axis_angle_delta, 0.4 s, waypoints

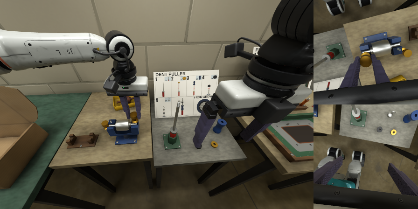R 280 -200 213, 0 0 -100, 0 -100 0, 128. L 458 49 138, 0 0 -100, 13 99 0, 31. Base. Camera 153 -10 475, 73 -9 -68, -12 -99 0

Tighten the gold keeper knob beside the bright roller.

right position: 0.0 0.0 0.0
left position: -0.1 0.0 0.0; rotation: 0.00 0.01 -1.00 55.2; gripper: 1.8
base: 0.0 0.0 0.0
